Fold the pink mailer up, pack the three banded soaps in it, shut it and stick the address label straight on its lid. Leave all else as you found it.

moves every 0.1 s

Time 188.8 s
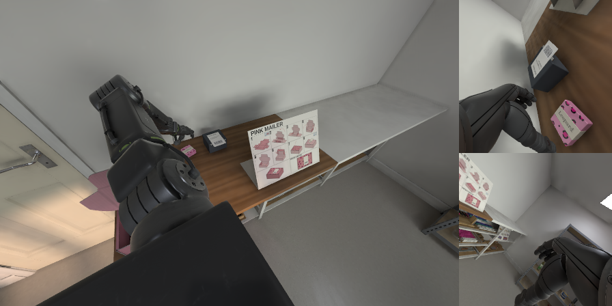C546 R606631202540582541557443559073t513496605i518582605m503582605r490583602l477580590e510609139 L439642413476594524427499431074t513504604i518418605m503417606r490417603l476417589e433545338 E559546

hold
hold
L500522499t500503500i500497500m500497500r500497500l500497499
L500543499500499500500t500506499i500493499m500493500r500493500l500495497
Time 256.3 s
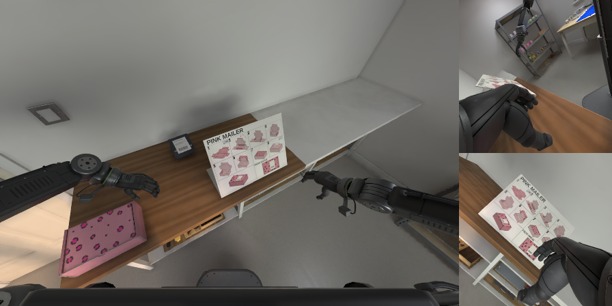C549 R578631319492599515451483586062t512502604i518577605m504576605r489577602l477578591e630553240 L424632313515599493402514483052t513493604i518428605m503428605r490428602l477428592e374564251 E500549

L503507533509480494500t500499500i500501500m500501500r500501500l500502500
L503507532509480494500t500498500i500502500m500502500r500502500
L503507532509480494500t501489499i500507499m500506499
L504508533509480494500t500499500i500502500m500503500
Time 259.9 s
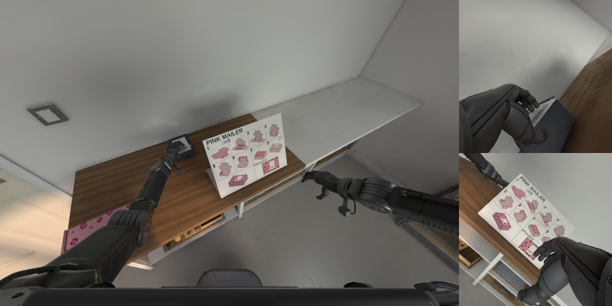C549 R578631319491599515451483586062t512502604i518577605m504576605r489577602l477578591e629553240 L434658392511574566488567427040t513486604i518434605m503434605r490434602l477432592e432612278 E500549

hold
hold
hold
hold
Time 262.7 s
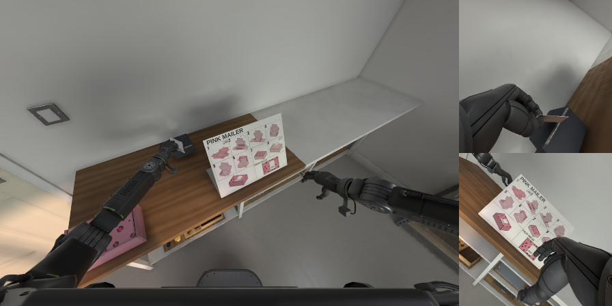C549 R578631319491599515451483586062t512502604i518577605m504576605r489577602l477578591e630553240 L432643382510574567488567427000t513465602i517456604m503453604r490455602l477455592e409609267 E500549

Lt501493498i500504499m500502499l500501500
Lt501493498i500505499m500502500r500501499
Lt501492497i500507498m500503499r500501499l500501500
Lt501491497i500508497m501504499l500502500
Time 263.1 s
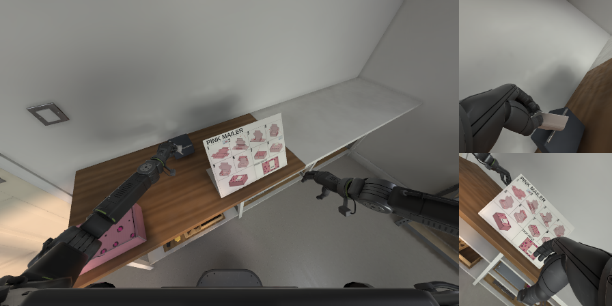C549 R578631319491599515451483586062t512502604i518577605m504576605r489577602l477578591e629553240 L432643379510574566488567427000t513464602i518456604m503455604r490457601l477456592e404607264 E500549

L499498498t501490496i499509497
hold
Li499509496m500503499l500501500 B499503504
Lt502489496l500501500 B496512517
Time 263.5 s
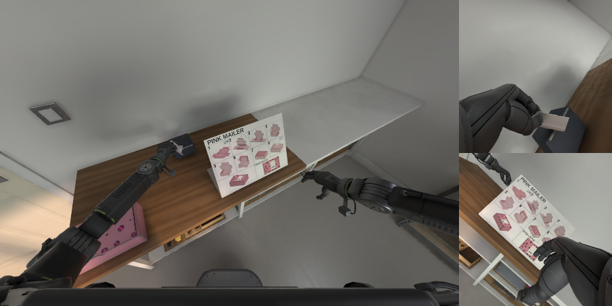C549 R578631319491599515451483586062t512502604i518577605m504576605r489577602l477578591e629553240 L432642379510574566488567427000t513464602i517457605m504456604r490457601l477458592e404607264 E500549

Li500509496 B492525535
B489535550
B487542559
B486544561
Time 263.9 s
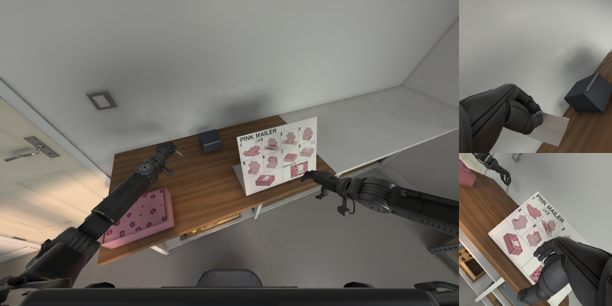C549 R578631319492599515451483586062t512502604i518577605m504576605r489577602l477578591e633553237 L431642379511574566488567427000t513464603i518457605m504456604r490457601l477458592e408607266 E500549

B486540557
B489532547
Li498510496m500504499l500501500 B493522531
B497510514
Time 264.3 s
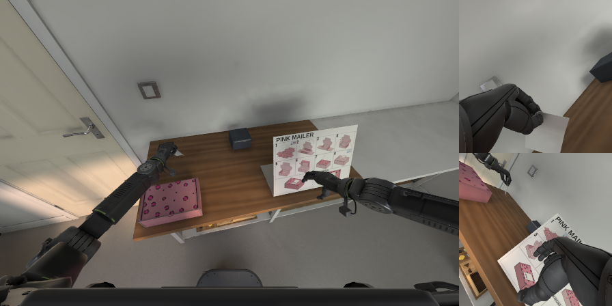C549 R580630319492599515451483586062t512502604i518577605m504577605r489577602l477578591e633552241 L433642379511574566488567427000t513464603i517456605m504456605r490457601l477459592e407607265 E500549

B500509508
B503519513
Lt503488495i501511495 B504533523
B505544531
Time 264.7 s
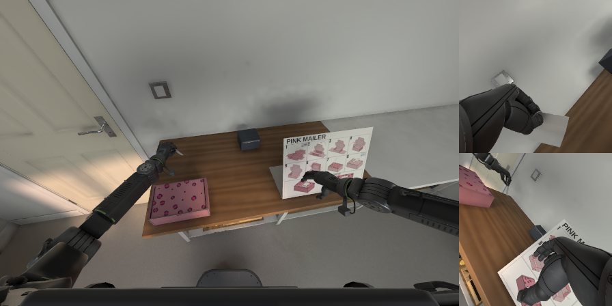C549 R576632319490598515451482586062t512502604i518577605m504576605r489577602l477578591e625553240 L430642379510574566487567427000t513464603i517457605m504457605r490457601l477459592e400607264 E500549

B506552536
B506554538
B505552536
B504546532
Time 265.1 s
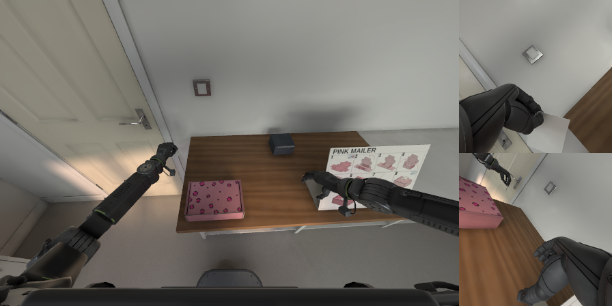C549 R579631319492599515451483586062t512502604i518577605m504576605r489577602l477578591e634553238 L433643379511574566488567427000t514464603i519457605m504457605r490457601l477459592e409607264 E500549

B504536526
B503523517
B501510507
hold
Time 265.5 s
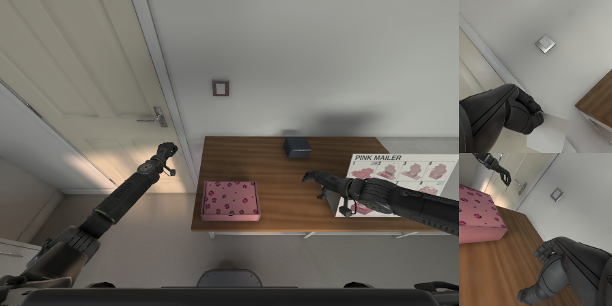C549 R579631319492599515451483586062t512502604i518577605m504576605r489577602l477578591e632552240 L433643379511574566488567427000t514464603i519457605m504457605r490457601l477459592e406607263 E500549

hold
hold
hold
hold
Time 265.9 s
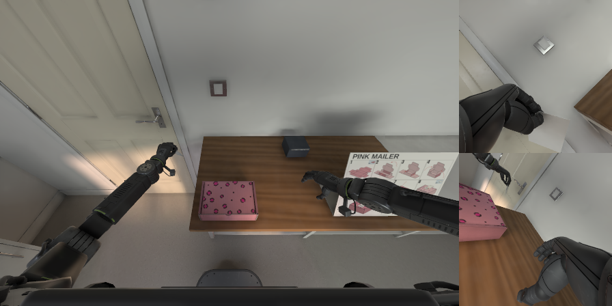C549 R578631319491599515451483586062t512502604i518577605m504576605r489577602l477578591e629553240 L432642379511574566488567427000t514464603i519457605m504457605r490457601l477459592e404607264 E500549

hold
hold
hold
L516497482502505499500
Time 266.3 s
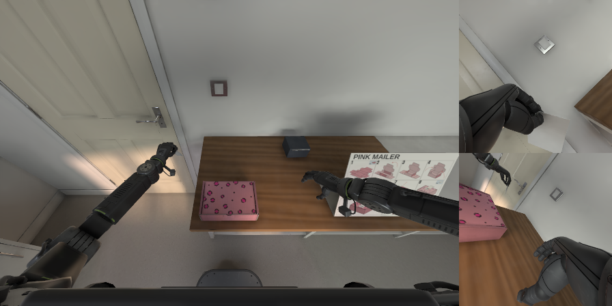C549 R578631319491599515451483586062t512502604i518577605m504576605r489577602l477578591e630553240 L432642379511574566488567427000t514464603i519457605m504457605r490457601l477459592e404607264 E500549

L530495464504509498500
L540494452506512497500
L543493449507513497500i497511495
L544494449507514497500
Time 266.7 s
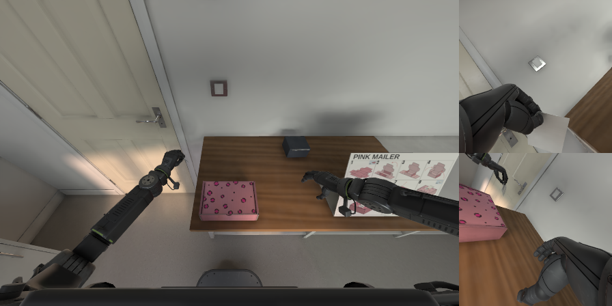C549 R578631319491599515451483586062t512502604i518577605m504576605r489577602l477578591e630553240 L447640363523569569480572434000t513464603i515457605m504457605r490457601l477459592e404612252 E500549

L544494450506514497500
L544494450506514497500
L544493450506513496500
L543493450506512497500e523513460
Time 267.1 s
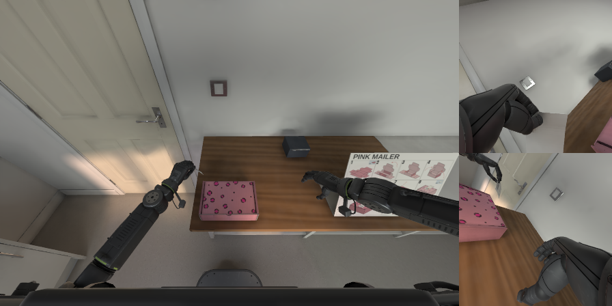C549 R578631319491599515451483586062t512502604i518577605m504576605r489577602l477578591e630553240 L463638346536563569472577443000t512464603i514457605m504457605r490457601l477459592e410619237 E500549

L544493450505512497500
L544493450505511497500
L545493451505511497500
L545492451505510497500
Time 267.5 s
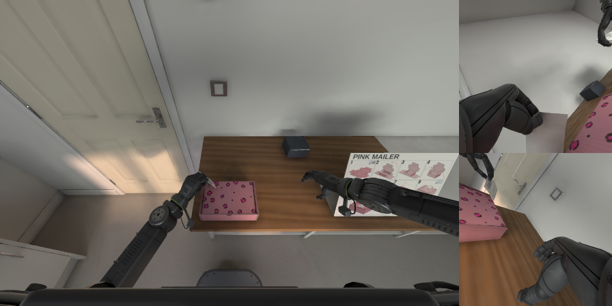C549 R578631319491599515451483586062t512502604i518577605m504576605r489577602l477578591e630553240 L479636328546558567468581452000t512464603i514457605m504457605r490457601l477459592e418621224 E500549

L545492451504510498500
L545492450504509498500e522500467
L542493453504509498500e521498470
L529495467503506498500e516498479
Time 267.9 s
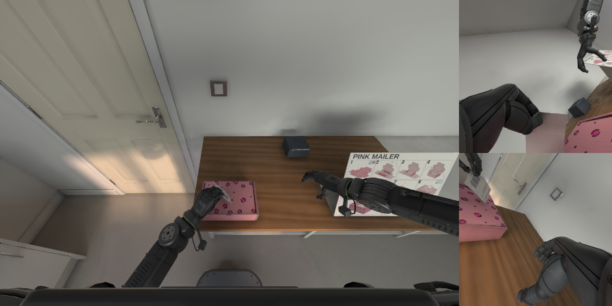C549 R578631319491599515451483586062t512502604i518577605m504576605r489577602l477578591e629553241 L494633312554554564465584459000t512464603i514457605m504457605r490457601l477459592e426622212 E500549

L514497483e508499490
Le502500498
hold
hold
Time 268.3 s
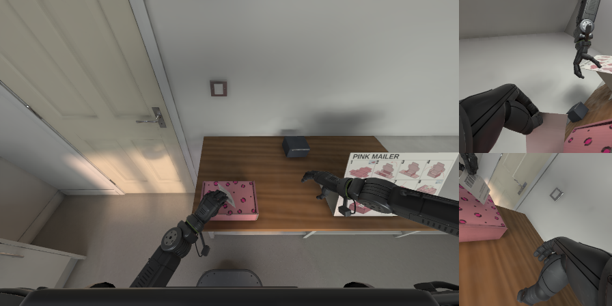C549 R578631319491599515451483586062t512502604i518577605m504576605r489577602l477578591e629553241 L497632309556553564465585460000t512464603i514457605m504457605r490457601l477459592e428621209 E500549

hold
hold
L499500498i502513494m500502499
hold
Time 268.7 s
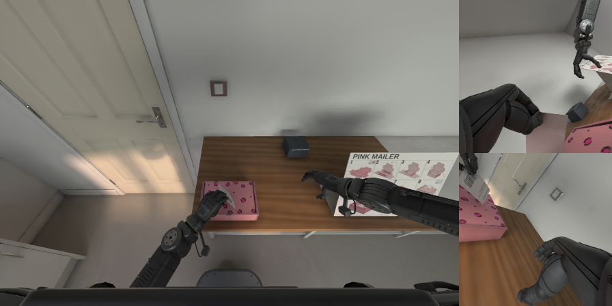C549 R578631319491599515451483586062t512502604i518577605m504576605r489577602l477578591e629553241 L497633309556553564465585460000t512464603i516457605m503457605r490457601l477459592e427621209 E500549

L498500498
hold
hold
hold
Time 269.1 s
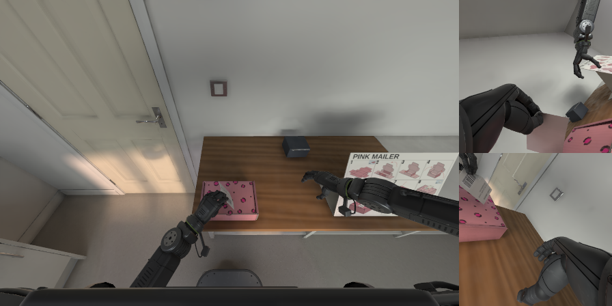C549 R578631319491599515451483586062t512502604i518577605m504576605r489577602l477578591e629553241 L496633309556553564465585460000t513464603i517457605m503457605r490457601l477459592e428621209 E500549

R486500501500493499500t500503500i500496500m500497500r500497500l500498501
R473501502499485498500t500505500i500494500m500495500r500495500l500495501
R463501502498479497500t500505500i500494500m500495500r500495500
R459500503498477497500t500505500i500495500m500495500r500495500l500495500
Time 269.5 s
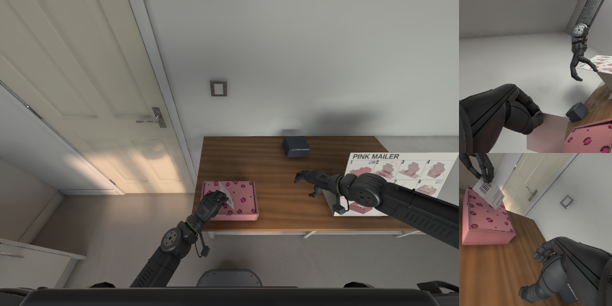C549 R571632320492599512440485579053t513506604i518572605m504572605r489573602l477573592e628565239 L496633309556553564465585460000t513464603i517457605m503457605r490457601l477459592e428621209 E500549

R458500503498477497500t500501500i500499500m499500500r500496500
R459500503498477497500t500508500i499495500m500498500
R459500503498477497500t500502500i500498500m500498500
R460500503499477498500t500507500i500496500m500497500
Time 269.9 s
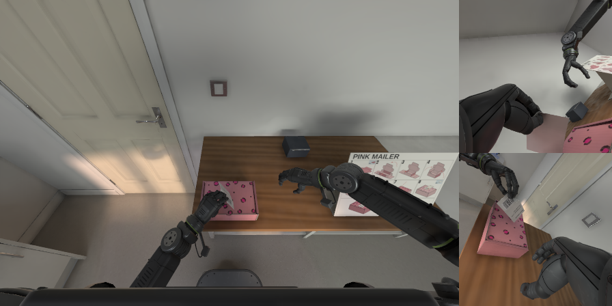C549 R557632321493599507420490559044t513512605i518567605m503569605r489569602l477571591e622582246 L496633309556553564465585460000t513464603i517457605m503457605r490457601l477459592e428621209 E500549

R460500503499478498500t500499500i500501500m500499500
R460500503498478497500
R460500503498478497500
R460501503498478497500
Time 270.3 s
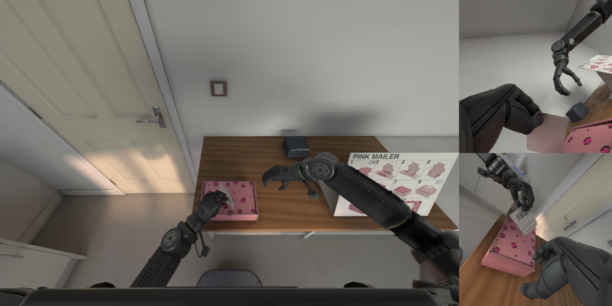C549 R541633323495600503405494531044t512511604i518568605m503568605r489569602l477571591e614592257 L496633309556553564465585460000t513464603i517457605m503457605r490457601l477459592e428621209 E500549

R457504506498479497500
R453509510499482498500
R451516518499488498500
R453521522500494499500 Lt504489496i500512495
